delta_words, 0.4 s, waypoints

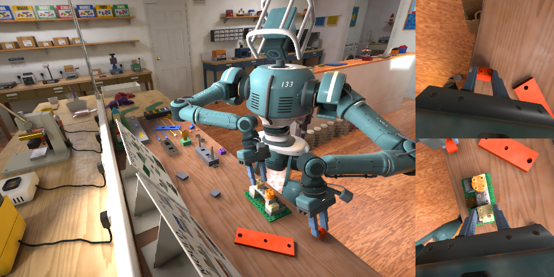R 157 491 623, 16 93 -34, -91 0 -42, 36. L 309 555 453, 17 95 -27, -88 2 -47, 30. Base. Camera 583, -3 45 89, 100 6 0

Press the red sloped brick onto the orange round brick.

R left 50 up 20 away 10 tipaway 0 open 7 L left 15 up 35 away 15 cw 18 close 29 B501500500
